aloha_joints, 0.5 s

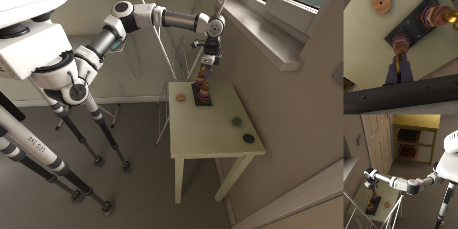R joints -78 114 98 83 65 85 -171, 704 336 158, 0 0 -100, 20 98 0, 4. Torso joints 577. Base. Camera 707 -333 580, -18 66 -73, 97 25 -2
[-1.360, 1.982, 1.717, 1.446, 1.143, 1.489, -2.976, 0.03, 0.577, 0.000, 0.000, 0.000]

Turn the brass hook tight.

[-1.364, 1.957, 1.688, 1.448, 1.173, 1.511, -2.687, 0.00, 0.577, 0.000, 0.000, 0.000]
